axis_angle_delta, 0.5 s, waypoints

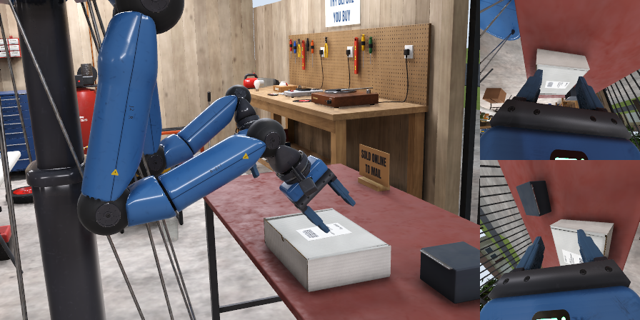R 422 -197 182, 64 2 -76, -76 -3 -64, 66. L 404 206 186, 22 -45 -86, 97 13 18, 66. Base. Camera 3 -1105 527, 23 95 -22, 97 -25 -5

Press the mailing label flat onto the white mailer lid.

right position: -0.1 0.0 0.1; rotation: -0.93 -0.15 -0.32 0.1
left position: 0.0 0.2 0.0
